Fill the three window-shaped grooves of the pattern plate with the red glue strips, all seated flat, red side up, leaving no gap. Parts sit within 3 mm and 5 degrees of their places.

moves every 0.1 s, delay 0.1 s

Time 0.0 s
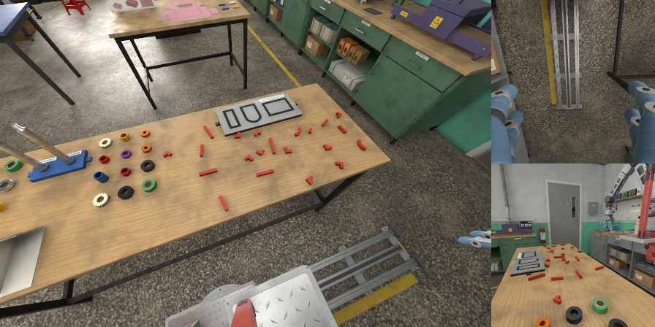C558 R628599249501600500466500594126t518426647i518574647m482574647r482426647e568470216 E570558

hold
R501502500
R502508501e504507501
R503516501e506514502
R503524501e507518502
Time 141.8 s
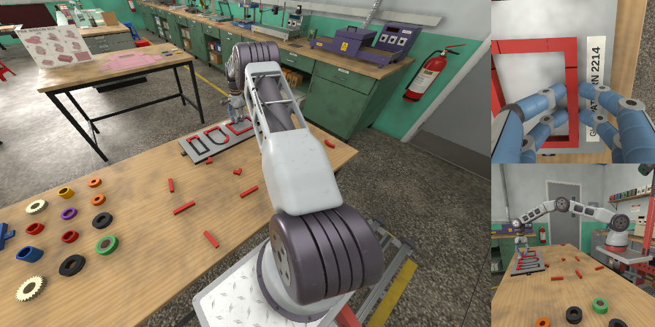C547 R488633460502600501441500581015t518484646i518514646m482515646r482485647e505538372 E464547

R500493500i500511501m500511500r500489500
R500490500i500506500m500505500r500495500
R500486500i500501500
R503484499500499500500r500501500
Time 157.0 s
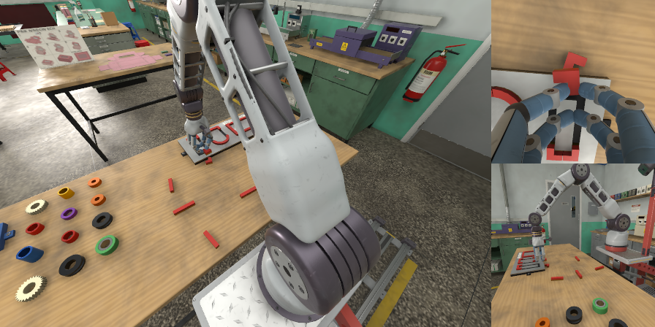C547 R446626398500600498423499436008t518490646i518514646m482506646r482495646e483501341 E464547

R487505509500506500500
R495503503
hold
hold
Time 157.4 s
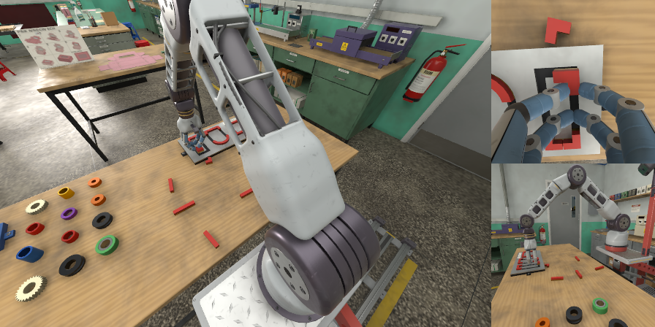C547 R441628401500600498418499442008t518490646i518514646m482506646r482495646e480504342 E464547

R501500500
hold
hold
hold
R500503501501500500500
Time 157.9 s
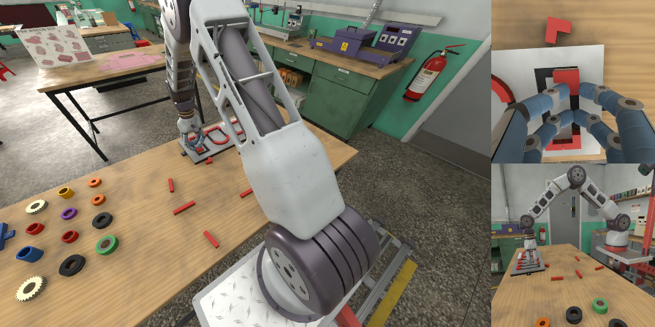C547 R441628401500600498419499442008t518490646i518514646m482506646r482495646e481504342 E464547

R499505501502500500500
R499507501
R500508500
R500507500
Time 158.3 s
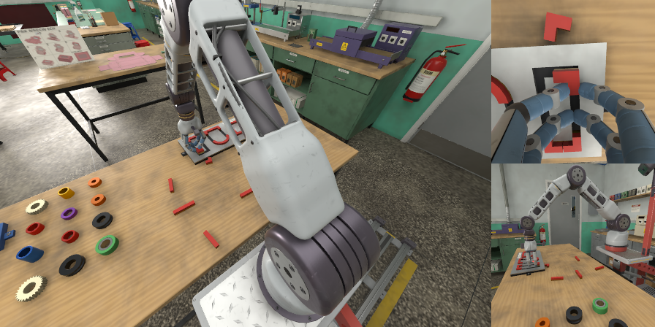C547 R441631402500600500419500442008t518490646i518514646m482506646r482495646e480506343 E464547

R500505500
R500503500
R500503500
hold
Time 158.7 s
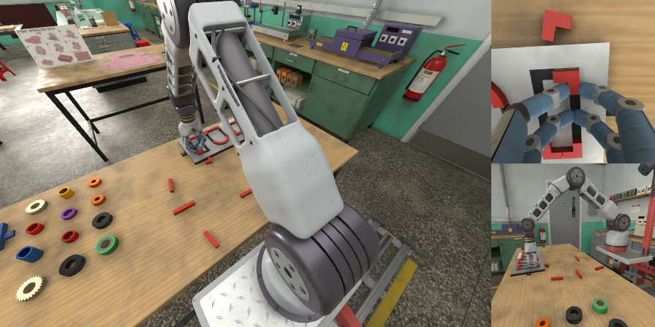C547 R441633402500600500419500442008t518490646i518514646m482506646r482495646e479507344 E464547

hold
hold
Rt500509497i500487495m500489495r500511495
R500501500t500503499i500495499m500496499r500504499
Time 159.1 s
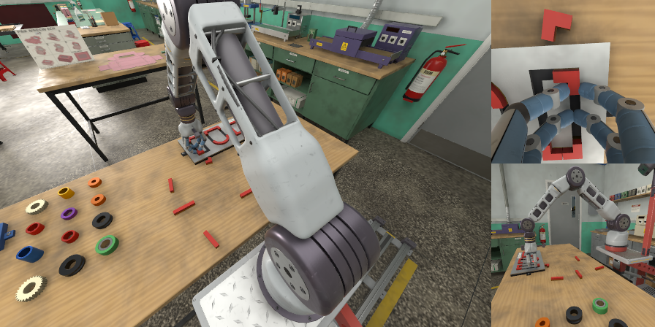C547 R441633402500600500419500442008t518490647i518514647m482506646r482494646e479507344 E464547

Rt500499500i500501500m500501500r500499500
R500500500
R500501500t500499500i500501500
Rt500499500i500501500m500501500r500499500
R499499501t500497500i500503500m500503500r500497500
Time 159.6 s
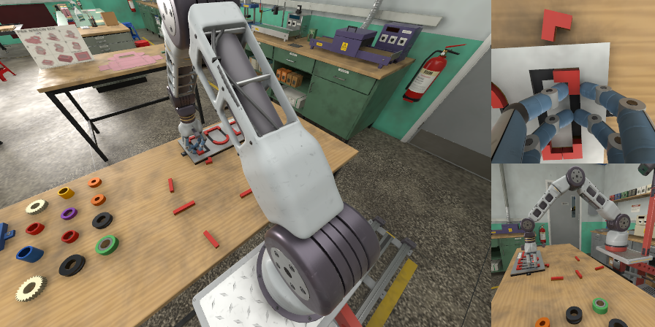C547 R441633402500600500419500442012t518488647i518516647m482507646r482493646e479507344 E464547

R499496502t500492500i500507500m500509500r500491500
R499493501t500490499i500510499m500513500r500487500
R500491500t500489500i500511500m500514501r500485501
R500487500t500494500i500507500m500511501
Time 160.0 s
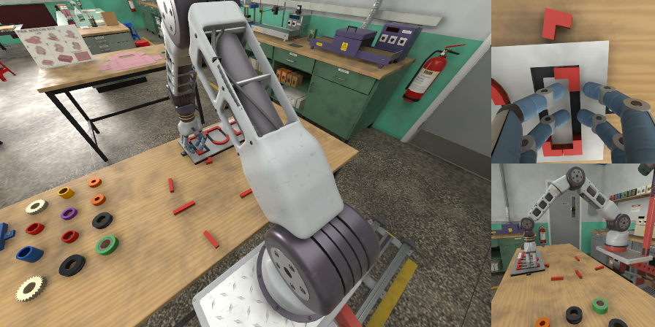C547 R441631402500600500419500442028t518479646i518523646m482517646r482483646e480505343 E464547

R500484497500498500500i500503500r500494500
R500487487500492500500i500499500m500503500
R501493475500485500500i500498500
R502497460500476500500r500499500
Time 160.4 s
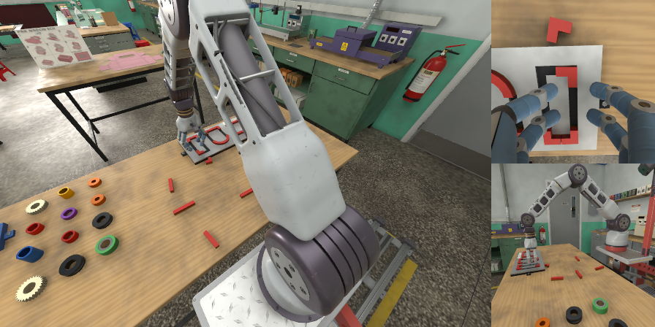C547 R441625398500600500423500436036t518475647i518527646m482525647r482475646e481500338 E464547

R502499449500469500500
R502499443499466500500
R503500442499465500500
R503500442500465500500
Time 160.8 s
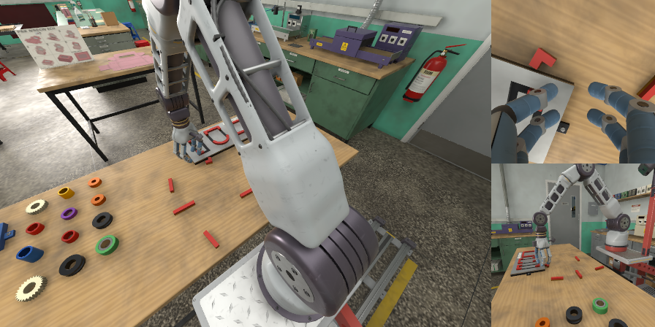C547 R441625376500600500460500408035t518475647i518526647m482525647r482475646e481491326 E464547

R502500442500465500500
R502499442499466500500
R503500443499466500500
R503504444499466500500
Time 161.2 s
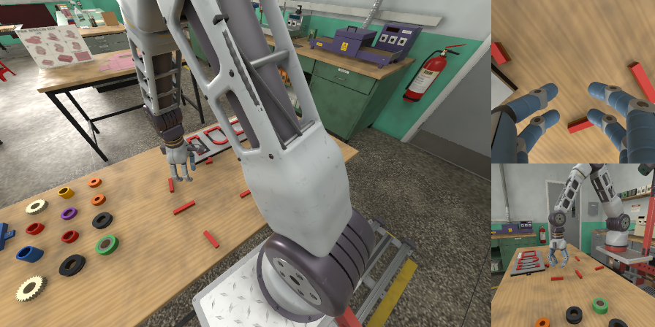C547 R442625351500600500511500401035t518475647i518526647m482525647r482475646e481483313 E464547

R502509446499467500500
R502512457499474500500
R502514471500483500500
R501511486500491500500
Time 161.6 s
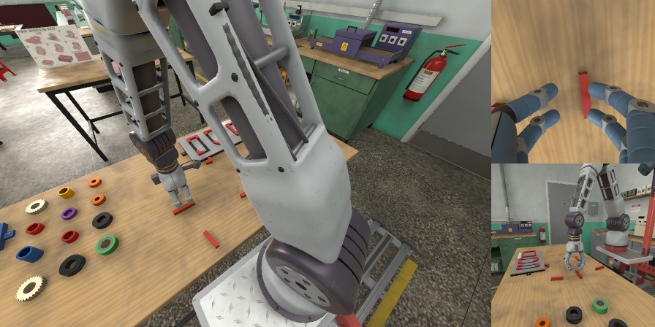C547 R443629331500600500552500415035t518475647i518526647m482525647r482475646e477482306 E464547

R500506495
hold
hold
R500500500
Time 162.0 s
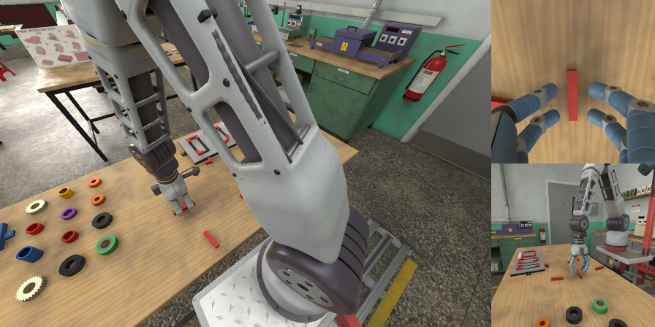C547 R443632328500600500556500417035t518475647i518526647m482525647r482475646e476483306 E464547

hold
R500501500t500502500i500498500m500498500r500502500
R499506500t500505500i500495500m500495500r500505500
R499510500t500505500m500495500
R499511500t500505500i500495500m500495500r500505500
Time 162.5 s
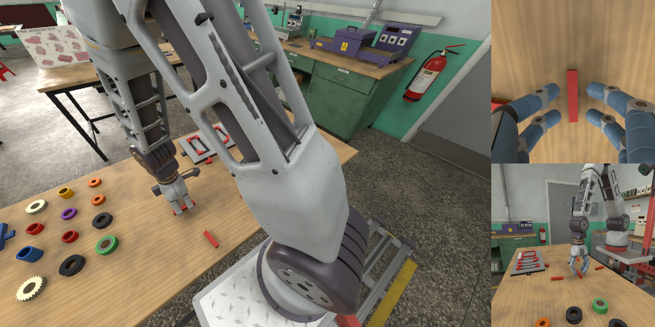C547 R443634328500600500556500417027t518479647i518522647m482522647r482478647e474485307 E464547

R500508500t500505500i500495500m500495500r500505500
R500505500t500505500i500495500m500495500r500505500
Rt500505500i500495500m500495500r500505500
Rt500505500i500495500m500495500r500505500
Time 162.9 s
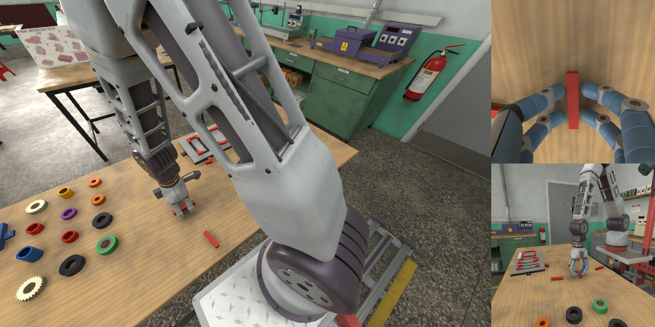C547 R443636328500600500556500417016t518485647i518517647m482516647r482484647e472486308 E464547

Rt500505500i500495500m500495500r500505500
Rt500505500i500495500m500495500r500505500
Rt500501500i500499500m500498500r500501500
Rt500505498i500493497m500492497r500507497
Rt500509495i500486494m500486493r500513494
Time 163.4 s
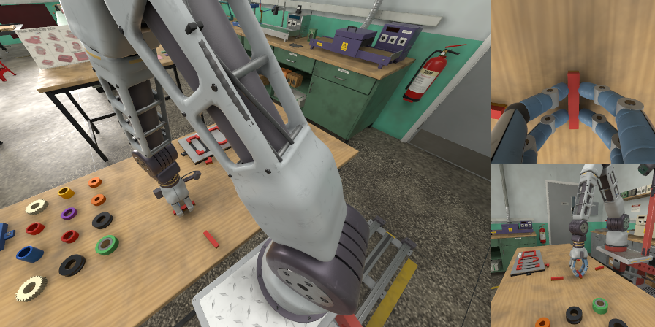C547 R443636328500600500556500417009t518489647i518513647m482512647r482488646e472486308 E464547

Rt500512494i500482492m500482491r500517492
Rm500483492
Ri500484493m500484493
hold
R500499500
R500493500
R500486500
R499479501
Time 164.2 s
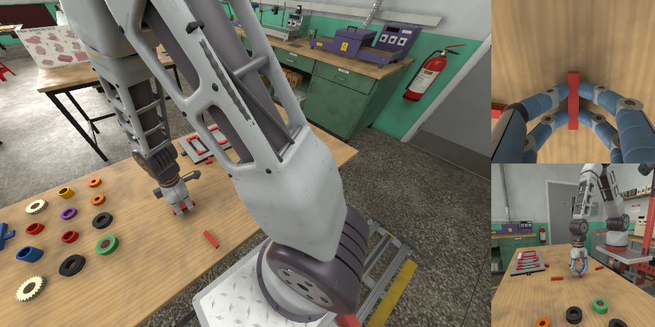C547 R443634328500600500556500417008t518489646i518513646m482512646r482488646e475484307 E464547

R499475503499501500500
R499479514499507500500
R498488527500515500500
R496496542500524500500
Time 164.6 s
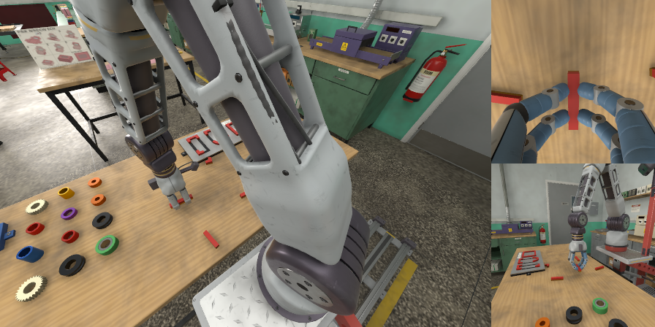C547 R442625332500600500550500413008t518489646i518513646m482512646r482488646e481481306 E464547

R495499554500530500500
R495500560500533500500
R495500561500533499500
R495500561500533499500
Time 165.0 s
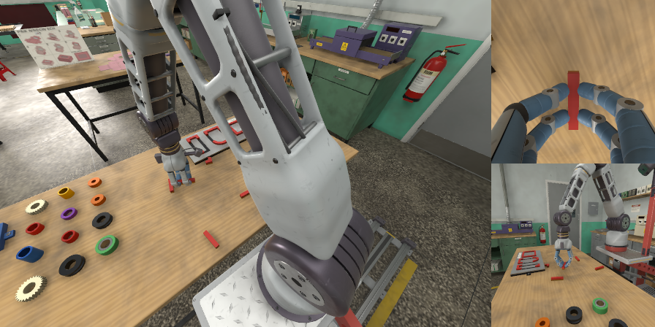C547 R441625355499600499507499400008t518489646i518513646m482512646r482488646e480487319 E464547

R495501561501534500500
R495500561501534500500
R494501561500533500500
R495503560500533500500
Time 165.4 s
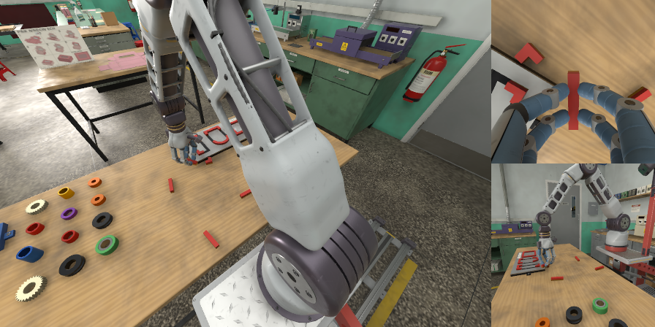C547 R439625382500600499458499409008t518489646i518513646m482512646r482488646e480496333 E464547

R495505557501531500500
R496506545501525500500
R497507531500517500500
R499506516500509500500
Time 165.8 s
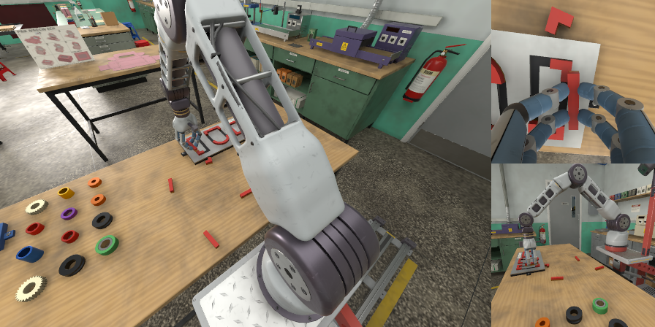C547 R437627404499600499425499434008t518489646i518513646m482512646r482488646e479507344 E464547

R500503505
R499500501
R500500500501500500500
hold
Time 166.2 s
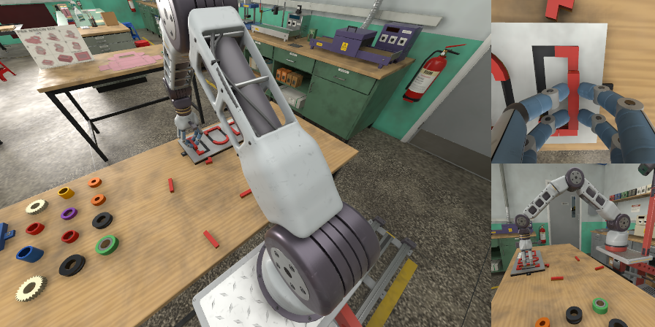C547 R437628407499600499422499438008t518489646i518513646m482512646r482488646e479508345 E464547

hold
R499503500
R499505500501500500500
R500507501
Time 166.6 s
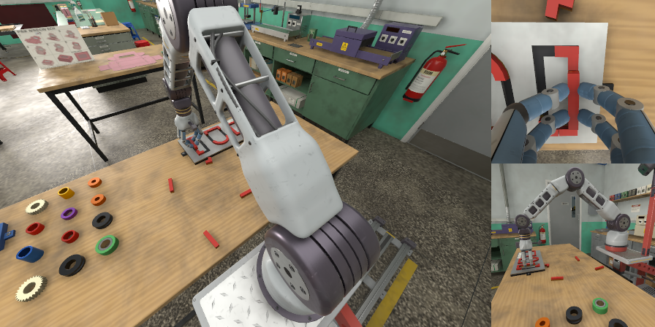C547 R437629407499600500422499438008t518489646i518513646m482512646r482488646e478509345 E464547

R500507500
R500508500
R500506500
R500504500
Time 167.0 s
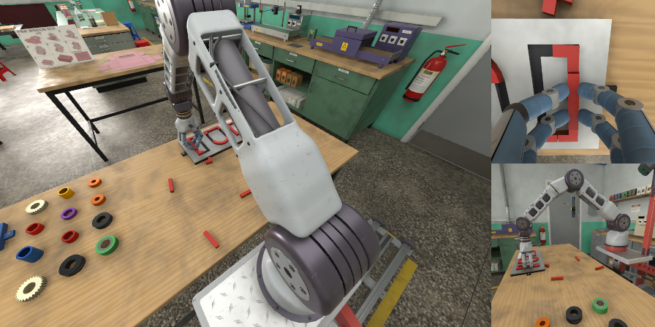C547 R437632407499600500422499438008t518489646i518513646m482512646r482488646e478510346 E464547

R500502500
hold
hold
hold
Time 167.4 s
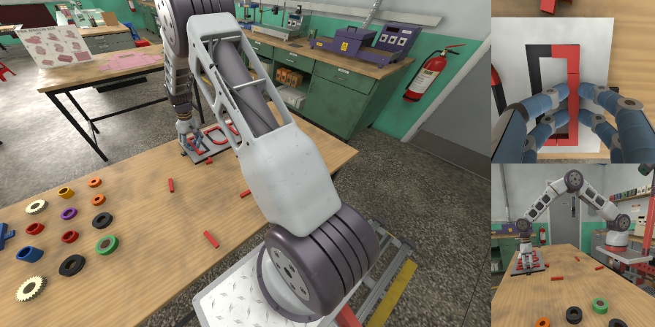C547 R437633407499600500422499438010t518488647i518514647m482513647r482487647e478510346 E464547

R500500500t500506498i500491497m500492497r500508497
R500501500t500501500i500499500m500499500r500501500
Rt500499500i500501500m500501500r500499500
R500500500
R500501500t500499500i500501500m500501500r500499500
Rt500499500
R500499500t500494500i500505500m500505500r500495500
R500496500t500489500i500510500m500510500r500490500
R500493500t500488500i500511500m500512500r500488500
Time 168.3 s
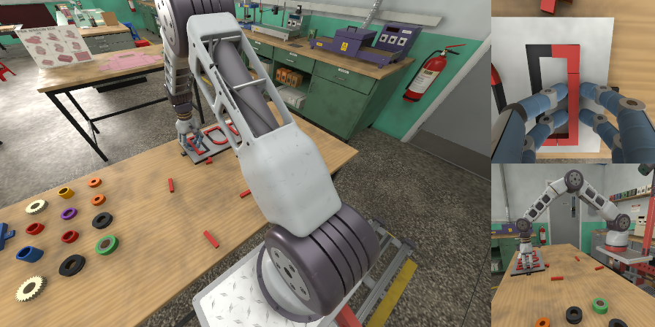C547 R437632407499600500422499438017t518484647i518517647m482516647r482484647e478510345 E464547

R500491500t500493500i500507500m500508500r500492500
R500487499
R499484497
R497487486500502500500
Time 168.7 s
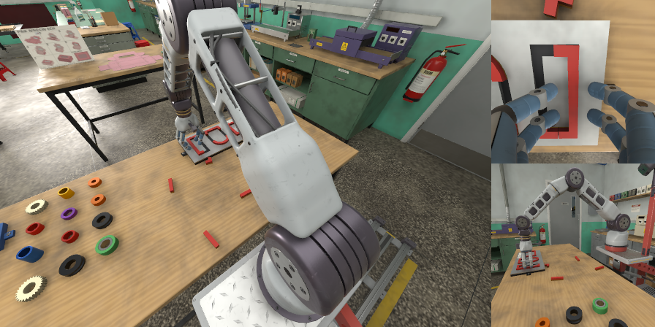C547 R437628406499600500422499438035t518475647i518526647m482525647r482474647e479507343 E464547

R494493472500504499500
R490497455500507499500
R487499443500509500500
R486499437500509500500
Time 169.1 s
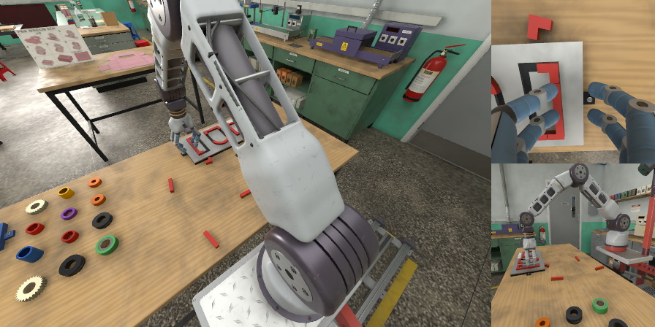C547 R433625392500600501417500444035t518475647i518526647m482526647r482474647e477499334 E464547

R486501437499509500500
R486505438499509500500
R487508441499509499500
R489512453500507499500
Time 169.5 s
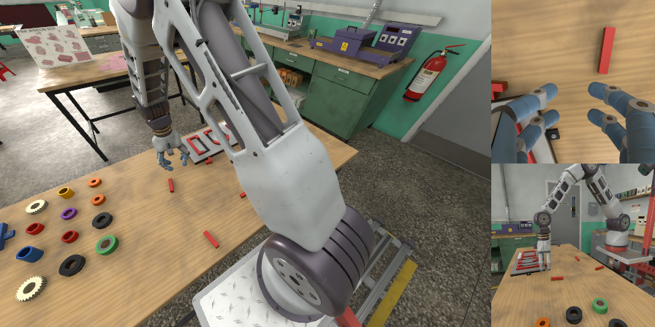C547 R427626365500600500410500456035t518475647i518526647m482526647r482474647e472493321 E464547

R493513468500505500500
R497511483
R499506494
hold
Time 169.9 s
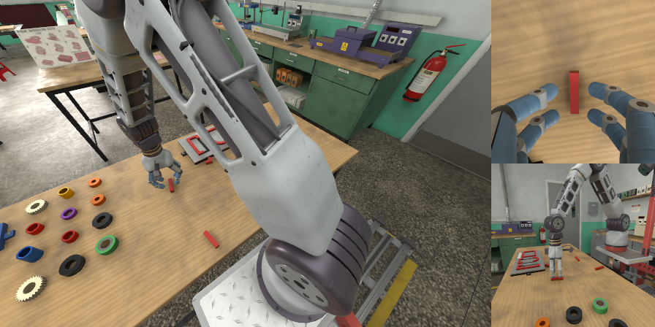C547 R424631353500600501408500461035t518475647i518526647m482526647r482474647e469493317 E464547

hold
hold
R500506501t500504500i500496500m500496500r500503500
R500511501t500505500i500494500m500495500r500505500
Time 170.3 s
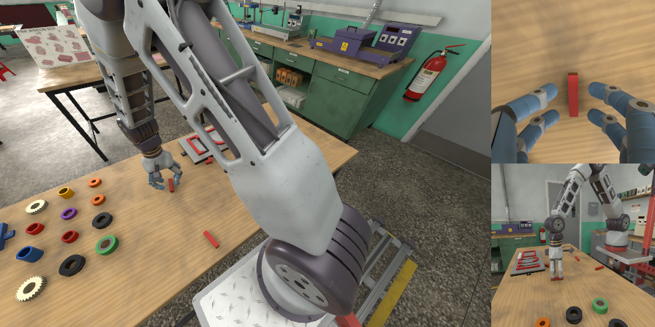C547 R424632353500600500408500461034t518475647i518525647m482525647r482475647e468494318 E464547

R500512500t500505500m500495500r500505500
R500509500t500505500i500494500m500494500r500505500
Rt500505500i500494500m500495500r500505500
Rt500505500i500494500m500494500r500505500
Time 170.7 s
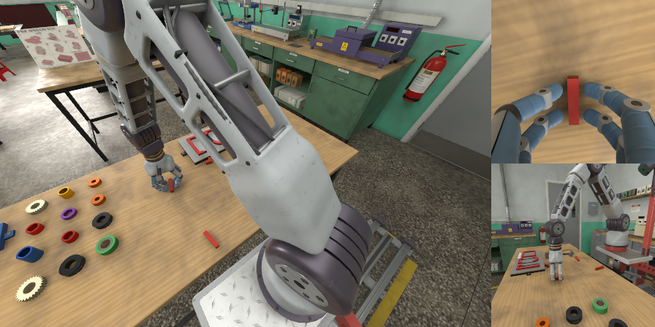C547 R424636353500600500408500461020t518482647i518518647m482518647r482481647e467496319 E464547

Rt500505500i500494500m500494500r500505500
Rt500505500i500494500m500494500r500505500
Rt500505500i500494500m500494500r500505500
Rt500501500i500499500m500494500r500505500
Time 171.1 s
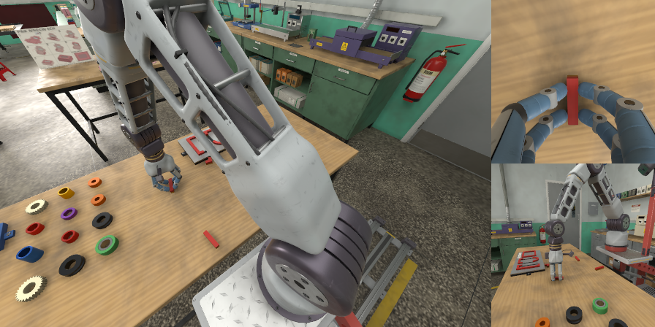C547 R424636353500600500408500461010t518487647i518513648m482513648r482486647e467496319 E464547

Rt500503499i500495498m500496499r500503499
Rt500508496i500488495m500490495r500509496
Rt500512495i500482492m500484492r500515493
Rt500513494i500481491m500483491r500517492
Rm500484492
Ri500482492
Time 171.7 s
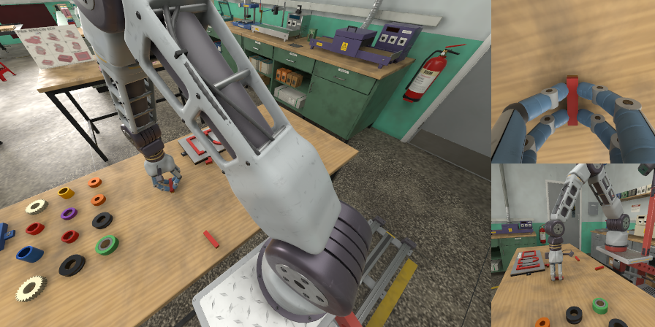C547 R424636353500600500408500461008t518488647i518512647m482511646r482487646e467496319 E464547

R500499500
R500494500
R500487500
R500478500
R501474503
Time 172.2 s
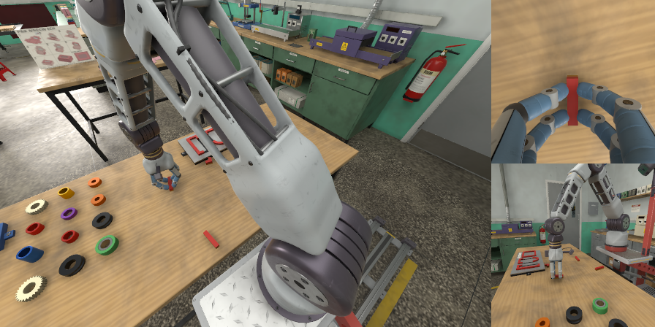C547 R424631353500600500408500461008t518488647i518512647m482511646r482487646e469493317 E464547

R505479512500499500500
R510489524499497500500
R515496538499496500500
R520499548500495500500
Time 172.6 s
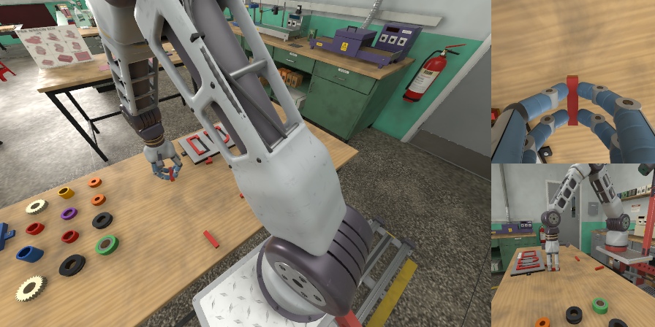C547 R428625363500600499409500458008t518488647i518512647m482511646r482487646e474491321 E464547

R523500553500494500500
R524500554500494500500
R523500555500494499500
R523500555501494499500
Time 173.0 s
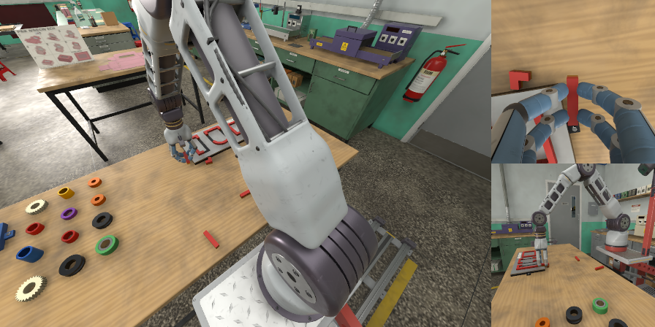C547 R438625386500600499413500450008t518488647i518512647m482511646r482487646e480496333 E464547

R523501555501494500500
R523501554500494500500
R523503553500494500500
R522504550500494500500
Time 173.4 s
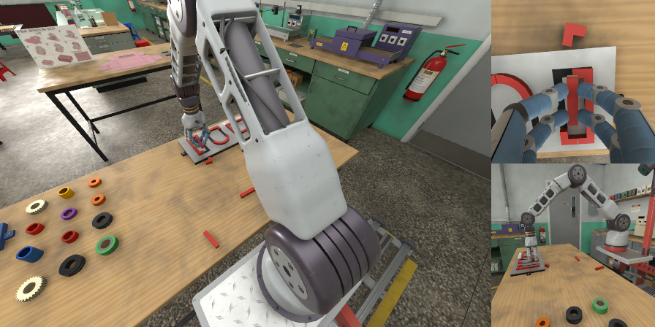C547 R449625409501600499418500442008t518488647i518512647m482511646r482487646e485505345 E464547

R517506540501496500500
R511507527501497500500
R506505514
R502503505
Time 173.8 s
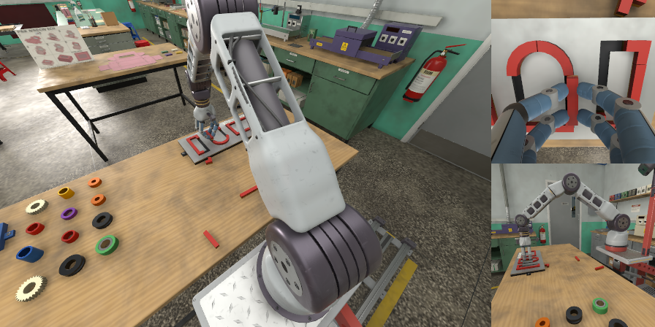C547 R454628422501600499421500438008t518488647i518512647m482511646r482487646e488512352 E464547

hold
hold
hold
R500503500
R500506500
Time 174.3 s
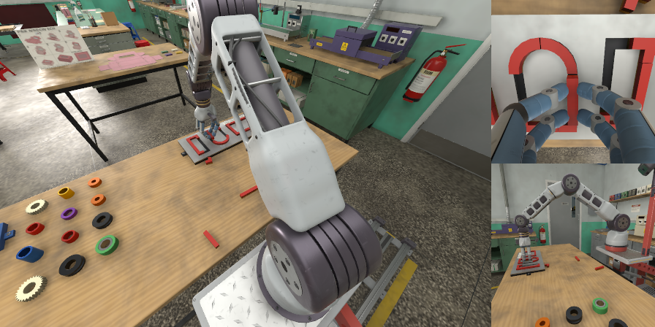C547 R454628422501600500421500438008t518488647i518512647m482511646r482487646e488512353 E464547

R499508500
R500508500
R500507500
R500505500
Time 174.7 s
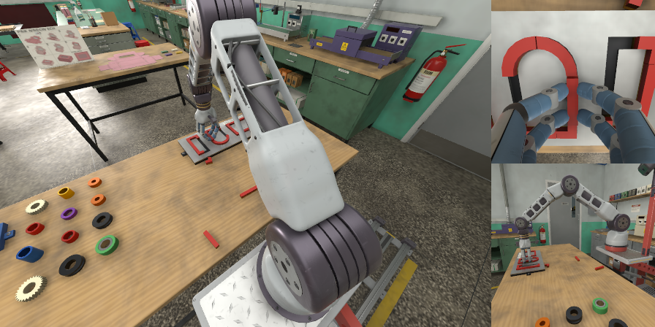C547 R454632422501600500421500438008t518488647i518512647m482511646r482487646e487514354 E464547

R500503500
R500502500
hold
hold
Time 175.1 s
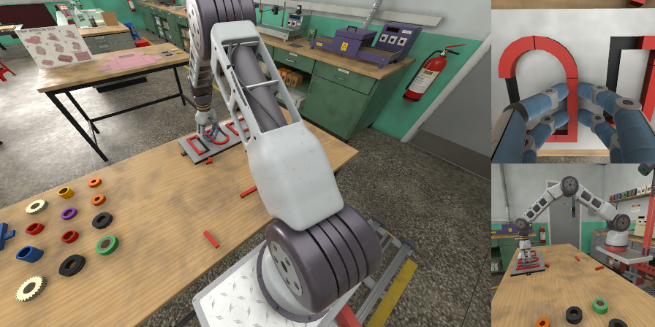C547 R454633422501600500421500438008t518488647i518512647m482511646r482487646e487514354 E464547

hold
R500501500t500506498i500491497m500492497r500508497
Rt500499500i500499500m500499500r500501500
Ri500501500m500501500r500499500
R500500500
R500501500t500500499i500501500m500501500r500499500
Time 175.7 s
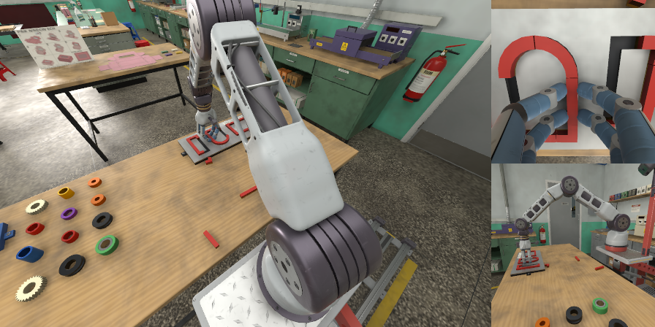C547 R454633423501600500421500438011t518486647i518513647m482512647r482486647e487514354 E464547

Rt500499500i500501500m500501500
R500499500t500495500i500505500m500505500r500495500
R500496500t500491500i500511500m500511500r500490500
R500493500t500490500i500513500m500513500r500487500
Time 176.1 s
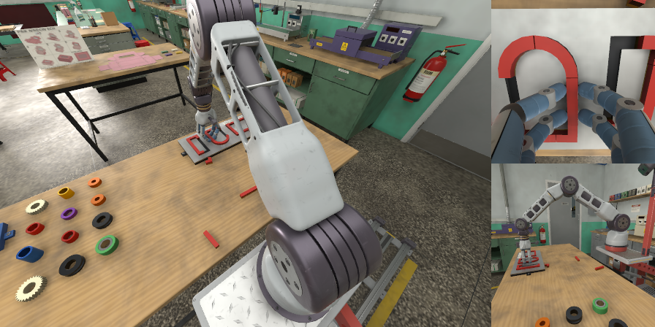C547 R454632422501600500421500438017t518483647i518516647m482515647r482483647e487514354 E464547

R500491500i500508500m500509500r500492500
R500487500m500504500r500497500
R500484498501501500500r500501500
R503487489502503500500
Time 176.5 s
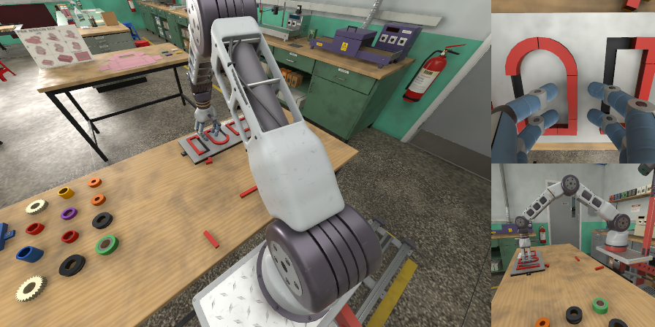C547 R454628422501600500421500439035t518474647i518525647m482525647r482474647e488511352 E464547

R506493478503506501500
R509497466504508502500
R512500457505511503500
R513503453505512503500
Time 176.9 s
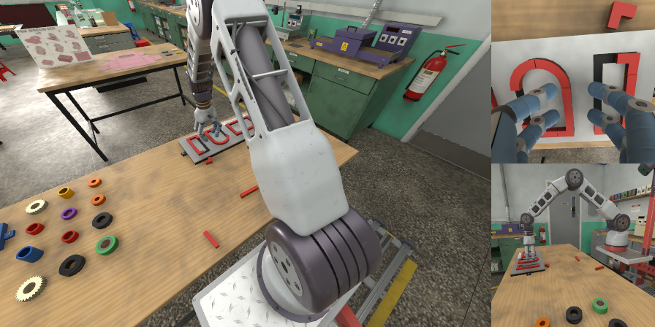C547 R457625411499600505415502447035t518474647i518525647m482525647r482475647e491499343 E464547

R513507455505511503500
R510510464503509503500
R507512475502507502500
R503510488
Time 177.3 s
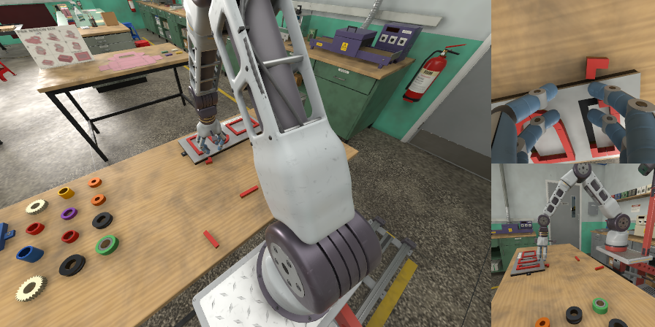C547 R462628395495599512408500460035t518474647i518525647m482525647r482475647e492492335 E464547

R501505496
R501502499500500500500
hold
hold
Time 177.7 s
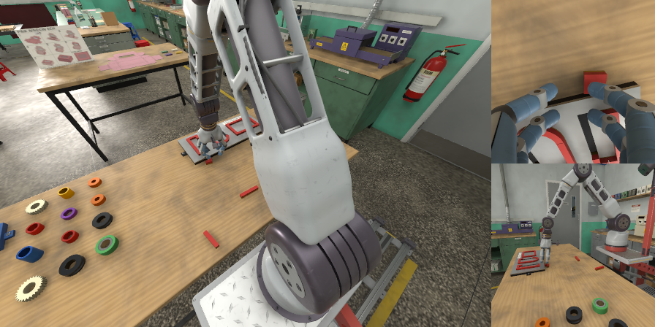C547 R462630392495599513407500462035t518474647i518525647m482525647r482475647e492492335 E464547

hold
R500504500
R500508500
R500508500
R501505500
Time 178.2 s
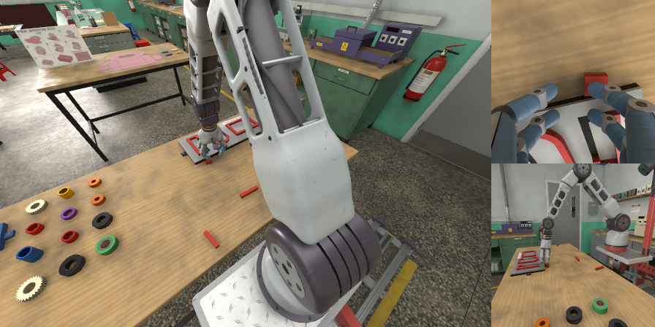C547 R462633392495599513407500462035t518474647i518525647m482525647r482475647e491493337 E464547

R502504498
R505503494
R511503486500500500500
R516503479
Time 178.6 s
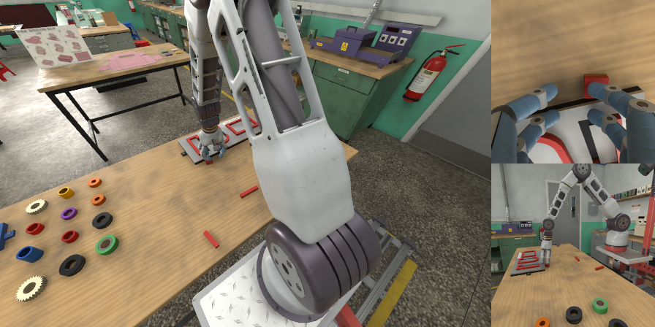C547 R464633391495599513407500462035t518474647i518525646m482525647r482475647e492492336 E464547

R517502478
R514501482
R508499489i500502501
R503496496
